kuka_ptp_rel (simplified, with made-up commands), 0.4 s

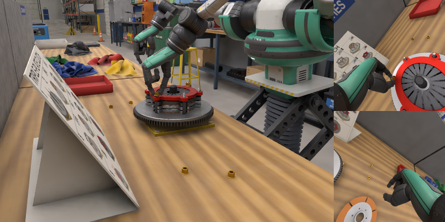R joints 132 85 -119 133 64 -72 61, 450 -293 160, -1 0 -100, 99 -17 -1, 10, tips 15 29 125, 15 64 125, 7 44 75, -10 40 67, -22 39 60. L joints 142 24 -143 111 84 -25 62, 520 42 122, -1 -1 -100, -88 47 0, 1, tips 16 -36 124, 16 -59 125, 7 -45 63, -10 -43 56, -22 -42 51. Torso joints 229. Base. Camera 796 821 342, -35 -88 -32, -93 37 -1

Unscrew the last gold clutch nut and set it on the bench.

R: PTP_REL {A1 0.07, A2 0.38, A3 0.04, A4 -0.04, A5 0.10, A6 0.07, A7 -0.38}
R: GRIP(9.8)
L: PTP_REL {A1 -9.53, A2 -2.03, A3 14.36, A4 -2.09, A5 -6.78, A6 -33.64, A7 34.99}
L: GRIP(0.0)
